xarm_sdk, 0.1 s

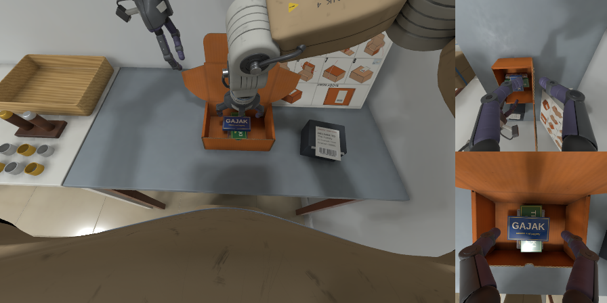R 435 -19 916, 34 0 -94, 0 -100 0, 106, tips 0 -62 146, 0 61 146. L 513 157 1044, 0 -21 -98, 100 1 0, 27, tips 0 22 146, 0 -22 147. Base. Head 3 63. Camera 86 4 1339, 45 2 -89, 4 -100 0
right.set_servo_cartesian([434.6, -19.4, 915.8, 179.9, -20.2, 0.2])
right.set_gripper_position(714)
right.move_thumb(0.0, -61.6, 145.6)
right.move_index(0.0, 60.9, 146.2)
left.set_servo_cartesian([513.3, 156.9, 1043.7, -179.9, 12.1, 90.6])
left.set_gripper_position(185)
left.move_thumb(0.0, 22.3, 146.2)
left.move_index(0.0, -21.7, 146.6)
base.move(0.0, 0.0, 0.0)
head.move(2.5, 63.2)

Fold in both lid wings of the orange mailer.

right.set_servo_cartesian([435.0, -19.2, 916.5, 179.9, -20.2, 0.2])
right.set_gripper_position(706)
right.move_thumb(0.0, -61.4, 145.7)
right.move_index(0.0, 59.9, 146.2)
left.set_servo_cartesian([513.3, 156.9, 1043.6, -179.9, 12.1, 90.6])
left.set_gripper_position(180)
left.move_thumb(0.0, 21.3, 146.3)
left.move_index(0.0, -21.8, 147.0)
base.move(0.1, -0.1, 0.0)
